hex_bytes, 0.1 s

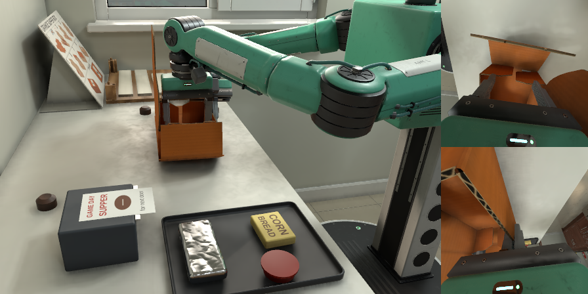R -12 369 903, 9 77 -63, 98 4 19, 2. L -69 334 810, 1 100 1, -98 1 -19, 82. Base. Camera 421, 1 43 90, 100 -2 0

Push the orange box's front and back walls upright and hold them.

8037FB7FC80C7FF7F7E0A8008008008008008003D8800800800
